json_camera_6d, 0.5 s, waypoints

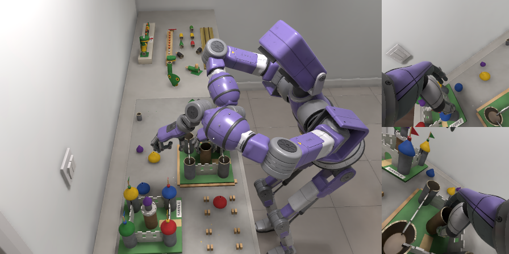R 63 98 1393, 0 71 70, -100 -2 2, 42, tips 15 17 124, 24 74 126, 6 75 125, -10 43 56. L -76 77 1184, 1 72 70, 100 1 -3, 63, tips 15 -8 124, 24 -86 125, 6 -86 125, -10 -40 66. Base. Camera 1976, -2 -72 -69
{"right": {"position": [0.063, 0.098, 1.393], "rotation": [-0.031, 0.701, -0.712, -1.000, -0.021, 0.022], "gripper": 0.042, "thumb": [0.015, 0.017, 0.124], "index": [0.024, 0.074, 0.126], "middle": [0.006, 0.075, 0.125], "ring": [-0.010, 0.043, 0.056]}, "left": {"position": [-0.076, 0.077, 1.184], "rotation": [0.026, -0.696, 0.717, 1.000, 0.010, -0.027], "gripper": 0.063, "thumb": [0.015, -0.008, 0.124], "index": [0.024, -0.086, 0.125], "middle": [0.006, -0.086, 0.125], "ring": [-0.010, -0.040, 0.066]}, "base": [0.000, 0.000, 0.000]}

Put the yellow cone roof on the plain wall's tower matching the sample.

{"right": {"position": [0.062, 0.100, 1.396], "rotation": [-0.030, 0.704, -0.710, -1.000, -0.016, 0.026], "gripper": 0.056, "thumb": [0.015, 0.011, 0.124], "index": [0.024, 0.082, 0.126], "middle": [0.006, 0.082, 0.125], "ring": [-0.010, 0.041, 0.062]}, "left": {"position": [-0.076, 0.077, 1.185], "rotation": [0.026, -0.696, 0.717, 1.000, 0.010, -0.028], "gripper": 0.063, "thumb": [0.015, -0.008, 0.124], "index": [0.024, -0.086, 0.125], "middle": [0.006, -0.086, 0.125], "ring": [-0.010, -0.040, 0.065]}, "base": [0.000, 0.000, 0.000]}
